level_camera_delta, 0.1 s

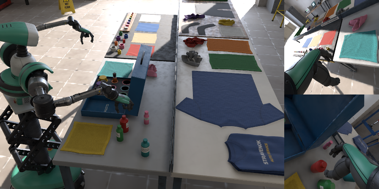R -112 1034 1285, 0 100 0, 92 0 39, 52, tips 15 13 125, 24 80 125, 6 80 125, -10 40 66, -22 39 59. L -459 962 2101, 0 100 0, -86 0 -52, 66, tips 15 -6 125, 23 -88 126, 6 -87 126, -10 -40 66, -22 -39 59. Base. Camera 2002, 0 58 81, 100 0 0

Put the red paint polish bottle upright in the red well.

R500505500500500500495t500506499i499498500m500498500r500500500l501501499 L500500500500500500501t500500500i500500500m500500500r500500500l500500500 B500500500
